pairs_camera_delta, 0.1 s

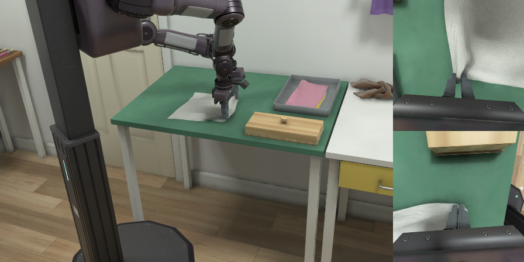R 113 -62 1809, 7 87 49, -36 48 -80, 3. L 162 -149 1958, 21 88 43, -89 0 45, 11. Base. Camera 862, -7 -87 -49

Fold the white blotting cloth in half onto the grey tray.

R: position x=+0 y=+0 z=+0 rotation rx=+0.0 ry=+0.1 rz=+0.0 grip=+40 | L: position x=+0 y=+0 z=+0 grip=+39
